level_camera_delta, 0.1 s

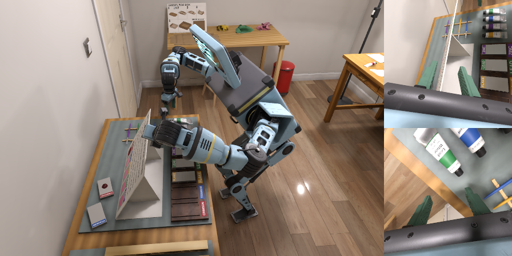R -142 891 1294, 0 100 0, -45 -1 -89, 68. L -167 664 769, -41 64 65, 87 49 6, 44. Base. Camera 972, -1 63 78, 100 1 0

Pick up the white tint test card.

R500500500500500500500 L499502502500500500500 B500500500
